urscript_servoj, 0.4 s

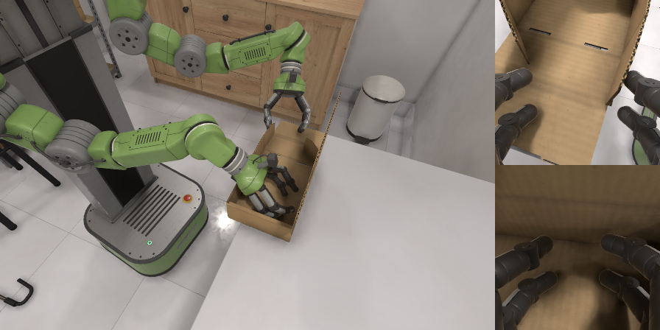R joints -26 -12 54 67 10 -69 121, 629 30 810, 75 20 -63, 26 -96 0, 39, tips 18 -28 146, 18 28 146, -18 28 146, -18 -27 146. L joints 32 -11 61 56 102 -135 59, 518 250 815, 33 -70 -64, -91 -42 0, 77, tips 18 47 147, 18 -47 146, -18 -46 147, -18 47 147. Torso joints 580. Base. Camera 716 -317 1383, -30 53 -79, 86 52 2
servoj([-0.4509, -0.2137, 0.9469, 1.1704, 0.1675, -1.2112, 2.1087]) # right
rq_move(175) # right
set_thumb([0.018, -0.028, 0.146]) # right
set_index([0.018, 0.028, 0.146]) # right
set_middle([-0.018, 0.028, 0.146]) # right
set_ring([-0.018, -0.027, 0.146]) # right
servoj([0.5643, -0.1884, 1.0725, 0.9760, 1.7883, -2.3490, 1.0233]) # left
rq_move(99) # left
set_thumb([0.018, 0.047, 0.147]) # left
set_index([0.018, -0.047, 0.146]) # left
set_middle([-0.018, -0.046, 0.147]) # left
set_ring([-0.018, 0.047, 0.147]) # left
set_torso([0.580])
set_base([0.000, 0.000, 0.0000])

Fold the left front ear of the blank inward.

servoj([-0.4466, -0.2004, 0.9166, 1.1435, 0.1632, -1.1801, 2.0986]) # right
rq_move(174) # right
set_middle([-0.018, 0.027, 0.148]) # right
set_ring([-0.018, -0.031, 0.148]) # right
servoj([0.5601, -0.1660, 1.0545, 0.9627, 1.7766, -2.3365, 1.0119]) # left
rq_move(100) # left
set_thumb([0.018, 0.046, 0.147]) # left
set_index([0.018, -0.047, 0.147]) # left
set_torso([0.579])
set_base([0.000, 0.000, -0.0001])
